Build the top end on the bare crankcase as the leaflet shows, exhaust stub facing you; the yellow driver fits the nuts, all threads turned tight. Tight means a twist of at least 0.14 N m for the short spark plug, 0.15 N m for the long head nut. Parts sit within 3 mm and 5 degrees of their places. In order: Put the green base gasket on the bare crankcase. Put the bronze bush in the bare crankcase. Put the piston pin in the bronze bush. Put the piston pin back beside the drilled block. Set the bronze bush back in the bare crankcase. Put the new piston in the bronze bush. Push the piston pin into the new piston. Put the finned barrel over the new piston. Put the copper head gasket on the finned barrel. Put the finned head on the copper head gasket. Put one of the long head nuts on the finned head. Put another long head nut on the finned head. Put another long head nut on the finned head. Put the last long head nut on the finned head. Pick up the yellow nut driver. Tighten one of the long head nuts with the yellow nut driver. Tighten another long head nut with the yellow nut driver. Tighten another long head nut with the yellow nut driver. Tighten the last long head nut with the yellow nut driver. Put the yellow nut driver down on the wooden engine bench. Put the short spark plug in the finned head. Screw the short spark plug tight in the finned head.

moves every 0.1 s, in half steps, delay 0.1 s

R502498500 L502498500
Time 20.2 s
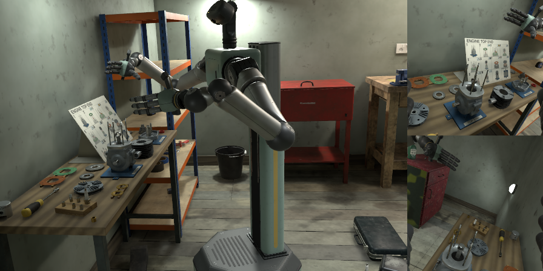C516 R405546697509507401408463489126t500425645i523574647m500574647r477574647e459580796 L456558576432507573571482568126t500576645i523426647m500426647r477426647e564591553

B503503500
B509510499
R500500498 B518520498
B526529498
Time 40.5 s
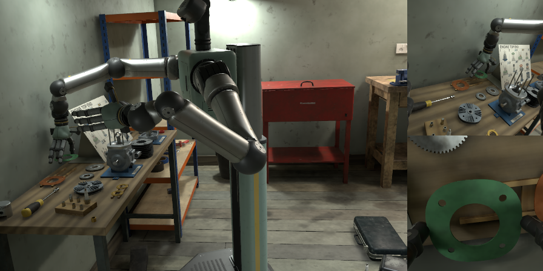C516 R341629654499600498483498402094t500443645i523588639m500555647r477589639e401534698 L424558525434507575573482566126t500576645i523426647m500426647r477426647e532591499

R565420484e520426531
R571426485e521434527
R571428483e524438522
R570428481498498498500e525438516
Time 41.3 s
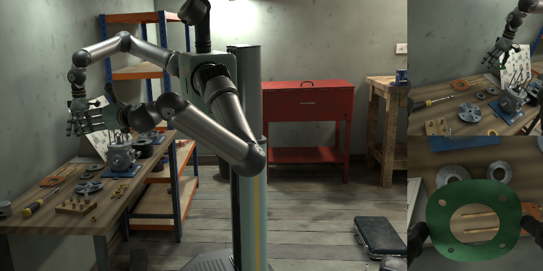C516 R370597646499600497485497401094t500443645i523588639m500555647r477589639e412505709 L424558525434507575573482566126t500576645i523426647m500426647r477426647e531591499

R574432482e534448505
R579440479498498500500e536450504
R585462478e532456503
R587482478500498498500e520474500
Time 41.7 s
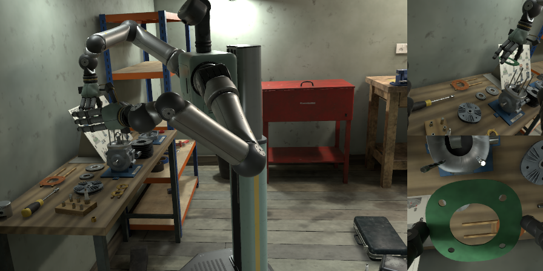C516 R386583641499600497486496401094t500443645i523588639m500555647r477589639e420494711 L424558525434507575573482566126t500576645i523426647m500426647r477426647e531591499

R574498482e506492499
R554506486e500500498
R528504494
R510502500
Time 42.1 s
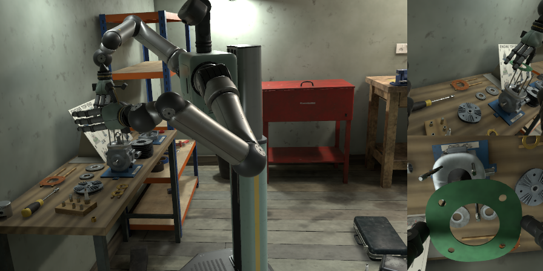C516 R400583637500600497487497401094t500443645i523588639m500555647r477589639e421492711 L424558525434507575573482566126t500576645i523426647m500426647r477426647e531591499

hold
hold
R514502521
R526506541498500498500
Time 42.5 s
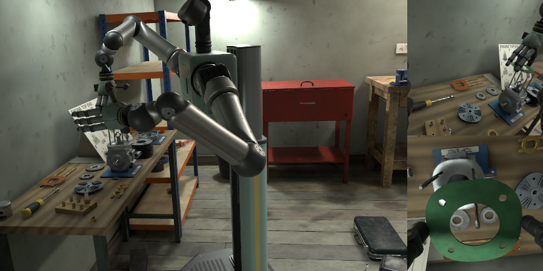C516 R401583639500600497487497401094t500443645i523588639m500555647r477589639e422493712 L423558525434507575573482566126t500576645i523426647m500426647r477426647e531591499

R522514538
R512520521
R505516507
hold
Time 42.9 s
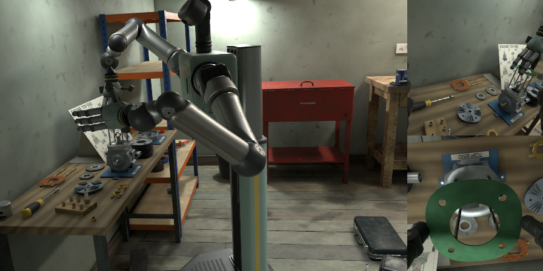C516 R404587644501600496487497401094t500443645i523588639m500555647r477589639e422495717 L424558525434507575573482566126t500576645i523426647m500426647r477426647e531591499

hold
hold
R503500503
R502504502
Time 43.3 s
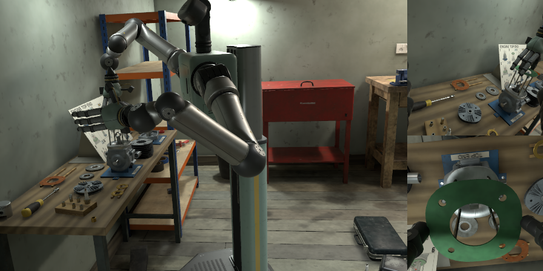C516 R405587644501600497487497401094t500443645i523588639m500555647r477589639e422496717 L424558525434507575573482566126t500576645i523426647m500426647r477426647e531591499

R500510502
R500516502
R502526500
R504536501
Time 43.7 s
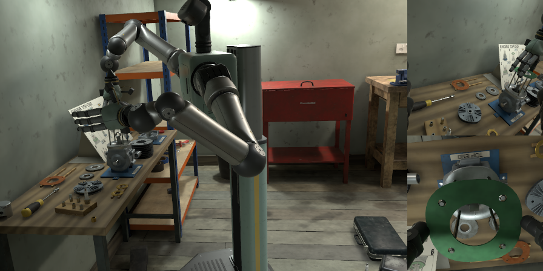C516 R404591644501600497487497401094t500443645i523588639m500555647r477589639e420497717 L424558525434507575573482566126t500576645i523426647m500426647r477426647e531591499

R502538502e486512491
R501540504
R502538502
R502540502
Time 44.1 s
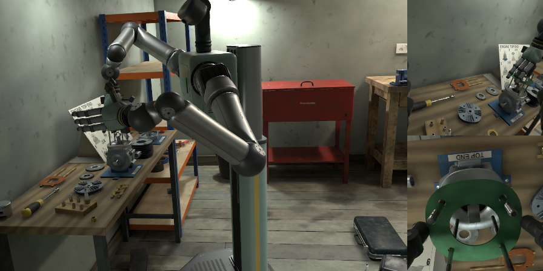C516 R404600643501600497487497401094t500443645i523588639m500555647r477589639e417501715 L424558525434507575573482566126t500576645i523426647m500426647r477426647e532591499

R502538502
R503538503
R502530502
R502520502
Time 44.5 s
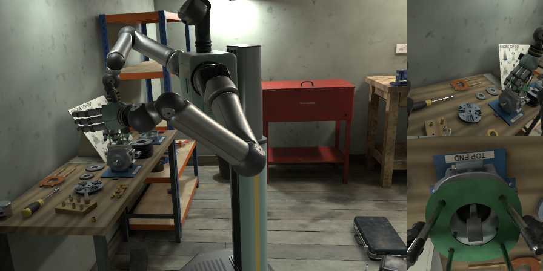C516 R404608643501600497487497401094t500443645i523588639m500555647r477589639e414505714 L424558525434507575573482566126t500576645i523426647m500426647r477426647e532591499

R502510502
hold
hold
R501502504500500500500
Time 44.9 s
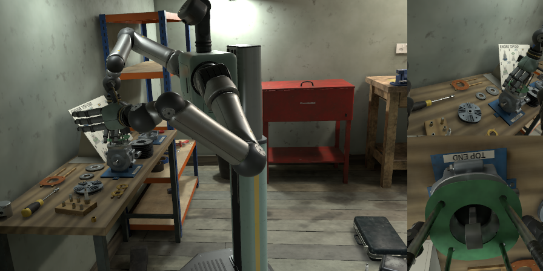C516 R404609643501600496487497401094t500443645i523588639m500555647r477589639e413506714 L424558525434507575573482566126t500576645i523426647m500426647r477426647e532591499

Rt500503500m500496500
Rt500501500m500499500
Rt500499500m500501500
hold
Rt500499500m500501500
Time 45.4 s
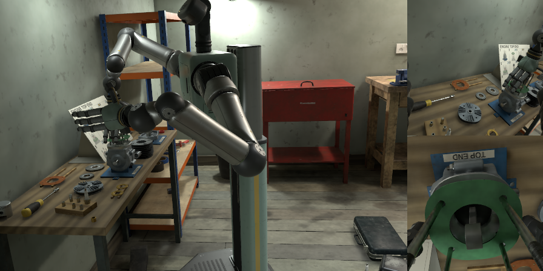C516 R404609643500600497487497401096t500442645i523588639m500556647r477589639e413506714 L424558525434507575573482566126t500576645i523426647m500426647r477426647e531591499

R503500505t500499500m500501500
Rt500497500m500503500
Rt500493500i500505497m500507500r500504498
Rt500491500i500509494m500509500r500506496
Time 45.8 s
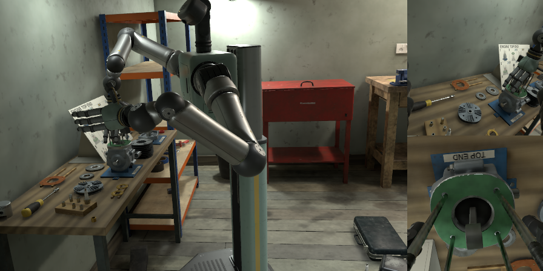C516 R404609643501600497487497401100t500440645i523589639m500558647r477590639e413506714 L424558525434507575573482566126t500576645i523426647m500426647r477426647e531591499

Ri500510493r500507495
Ri500509493r500508494
Rr500509493
Ri500504497r500509492
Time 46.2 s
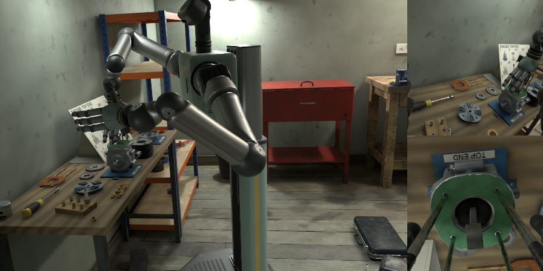C516 R404609643501600497487497401115t500432645i523600632m500565647r477600632e413506714 L424558525434507575573482566126t500576645i523426647m500426647r477426647e531591499

Rr500507493
Ri500501499r500506493
hold
R502496502
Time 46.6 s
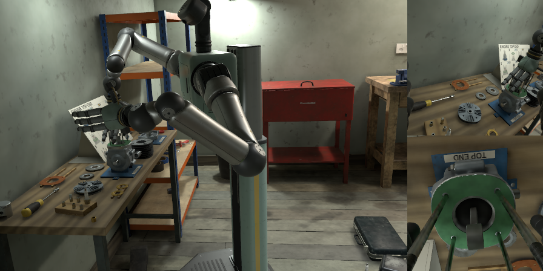C516 R404609643501600497487497401116t500432645i523602630m500566647r477607625e413506714 L424558525434507575573482566126t500576645i523426647m500426647r477426647e531591499

R502472502r500503497e512482501
R502450502r500503497
R502460502r500499501
R502484502r500495505
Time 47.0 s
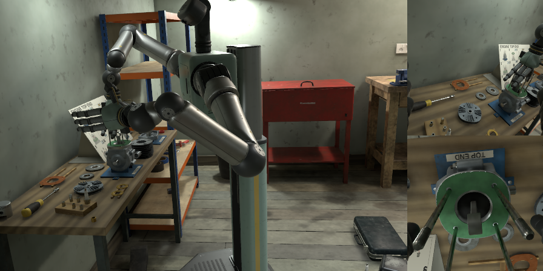C516 R405602644501600497487497401116t500432645i523602629m500566647r477608624e416502715 L424558525434507575573482566126t500576645i523426647m500426647r477426647e531591499

hold
hold
hold
hold
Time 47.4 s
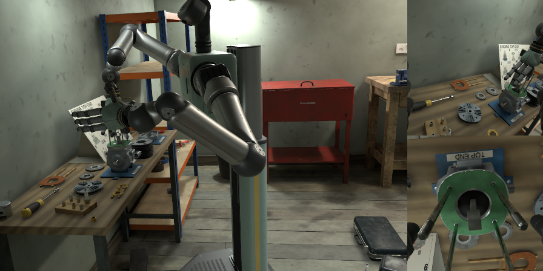C516 R404602644501600497487497401116t500432645i523602629m500566647r477603629e416502715 L423558525434507575573482566126t500576645i523426647m500426647r477426647e531591499

R504478511498496502500t500504500m500497500
R506454520498494502500t500505500m500495500
R508428530493488503500t500505500
R508414539489480504500t500503500m500496500e555476564
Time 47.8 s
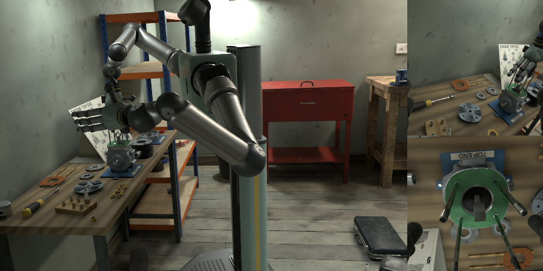C516 R405593647500600494492494400107t500436645i523602629m500561647r477603629e422499722 L424558525434507575573482566126t500576645i523426647m500426647r477426647e531591499

R508426539484464507500t500502500m500497500
R509452535477450511500t500502500
R506484536474442515500m500499500
R505506542475442519500t500502501i500498502m500494501r500498502
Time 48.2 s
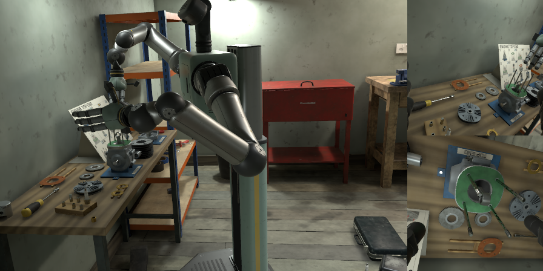C516 R406582654497597478527479406103t500439645i523602629m500559647r477603629e434503742 L424558525434507575573482566126t500576645i523426647m500426647r477426647e532591499

R507518543474444523500t500500499i500501500m500499500r500499500
R509522543475444527500t500501500m500499500
R511524543477446530500t500504500i500498501m500495500r500498502
R509524543477448532500t500501500i500500499m500501500r500502498
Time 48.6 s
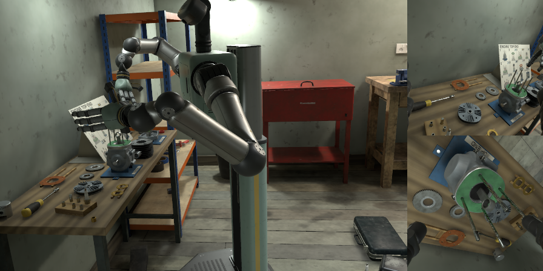C516 R407586663492590458566473430098t500440645i523601630m500556647r477599632e447524761 L424558525434507575573482566126t500576645i523426647m500426647r477426647e531591499

R509524543478448536500i500502498
R507524543477450538500r500504496
R507524543477450538500i500504496
R507522543479452538500i500504496r500503498
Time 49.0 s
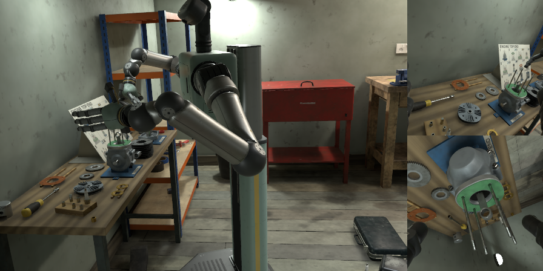C516 R408591673489578439593486465099t500440645i523600632m500557647r477599632e467550770 L424558525434507575573482566126t500576645i523426647m500426647r477426647e531591499

R507518534483462531500
R505512526489472522500r500503497
R503506513495484513500
hold
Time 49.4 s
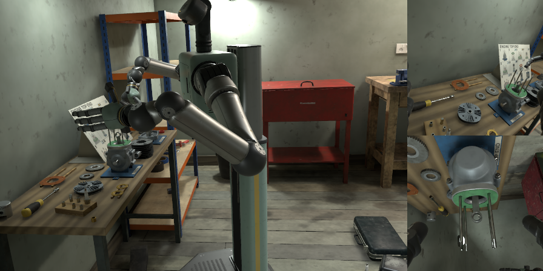C516 R409594678491570430599500487099t500441645i523600632m500557647r477602630e476559770 L424558525434507575573482566126t500576645i523426647m500426647r477426647e531591499

R502498500500500500500
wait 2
L502498502
L499500504498500502500
L496502509495502505500
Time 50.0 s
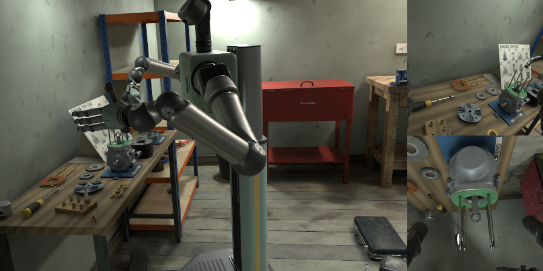C516 R409594678491570430599500487099t500441645i523600632m500557647r477603629e477559770 L423558526434507575573482566126t500576645i523426647m500426647r477426647e531591499

L493502515492504507500e488502497
L490502518490504508500e482502496
L487504522488506510500e479502495
L484504525485506511500e477500495
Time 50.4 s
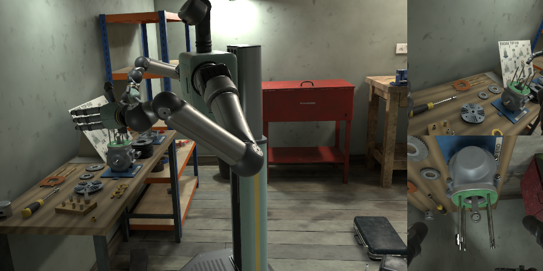C516 R409594678491570430599500487099t500441645i523600632m500557647r477603629e476560770 L421559529435509576575490565126t500576645i523426647m500426647r477426647e528591498

L483506531482508515500e475500494
L482508537480510516500e471498493
L479508538478510518500e468498495
L478508542475510519500e464496494
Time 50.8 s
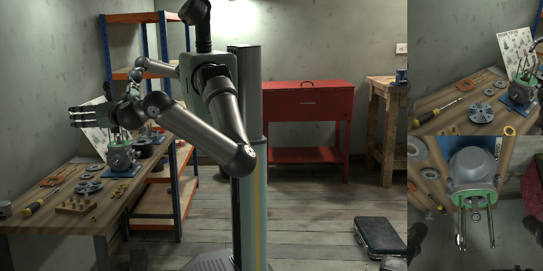C516 R409594678491570430599500487099t500441645i523600632m500557647r477603629e476560770 L417560536440512579580507560126t500576645i523426647m500426647r477426647e522591497

R502500500 L477510546474512523500e462496494
L477510550472514524500e461494491
L478510552468516526500e457490490
L480512553465516529500e455486492
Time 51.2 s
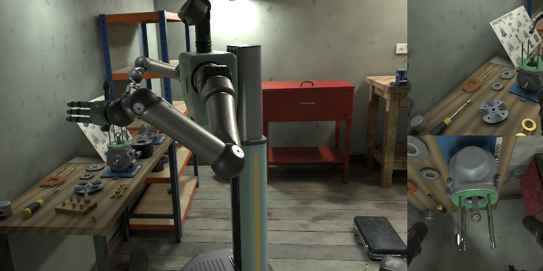C516 R409594678491570430599500487099t500441645i523600632m500557647r477603629e476560770 L411563546445519581582533548126t500576645i523426647m500426647r477426647e513589495

L482514555464518531500e454484494
L483516556462520533500e453480492
L484518554460522534500e453476492
L486520552457524536500e453472492
